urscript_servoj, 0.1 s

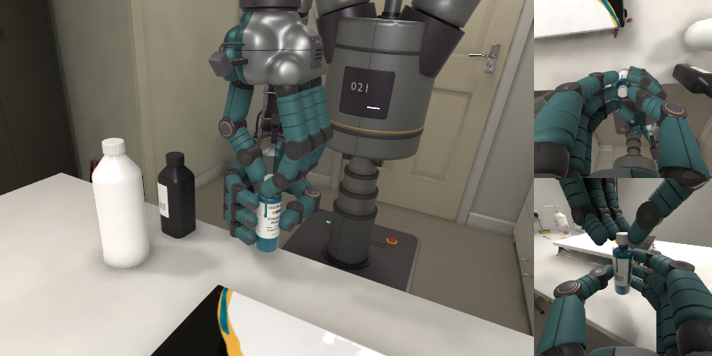R joints -12 91 -24 101 -13 -95 92, 804 2 870, 91 42 -8, 42 -91 1, 31, tips 0 -31 231, 37 27 234, 0 28 234, -37 29 234. L joints -24 67 -20 69 -6 51 104, 812 4 961, 0 7 -100, -10 -99 -7, 19, tips 0 24 231, 37 -20 234, 0 -24 235, -37 -21 233. Torso joints 219. Camera 1301 235 1199, -82 -39 -42, -46 89 6
servoj([-0.2141, 1.5952, -0.4275, 1.7704, -0.2328, -1.6611, 1.6033]) # right
rq_move(216) # right
set_thumb([0.000, -0.031, 0.231]) # right
set_index([0.037, 0.027, 0.234]) # right
set_middle([0.000, 0.028, 0.234]) # right
set_ring([-0.037, 0.029, 0.234]) # right
servoj([-0.4275, 1.1717, -0.3513, 1.2110, -0.1049, 0.8934, 1.8099]) # left
rq_move(231) # left
set_thumb([0.000, 0.024, 0.231]) # left
set_index([0.037, -0.020, 0.234]) # left
set_middle([0.000, -0.024, 0.235]) # left
set_ring([-0.037, -0.021, 0.233]) # left
set_torso([0.219])

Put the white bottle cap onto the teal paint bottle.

rq_move(235) # right
set_thumb([0.000, -0.007, 0.221]) # right
set_index([0.037, 0.016, 0.230]) # right
set_middle([0.000, 0.014, 0.229]) # right
set_ring([-0.037, 0.016, 0.230]) # right
servoj([-0.4258, 1.1773, -0.3516, 1.2121, -0.1044, 0.8849, 1.8103]) # left
rq_move(250) # left
set_thumb([0.000, 0.021, 0.230]) # left
set_middle([0.000, -0.019, 0.233]) # left
set_ring([-0.037, -0.020, 0.234]) # left
